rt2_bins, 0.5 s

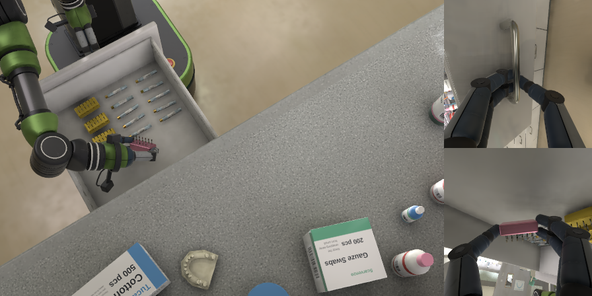R 577 -131 56, -16 55 -82, -75 -61 -26, 54, tips 0 -35 145, 12 36 147, -12 36 147. L 304 -111 48, 78 -14 -61, -60 11 -79, 0, tips 0 3 144, 12 -5 145, -12 -3 145. Camera 989 -164 1102, -28 18 -94, 54 84 0

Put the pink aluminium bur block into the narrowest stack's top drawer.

0 131 132 123 136 177 87 176 128 128 128 128 128 128 128 128 128 128 128 128 128 128 128 255 128 128 128 128 128 128 128 128 128
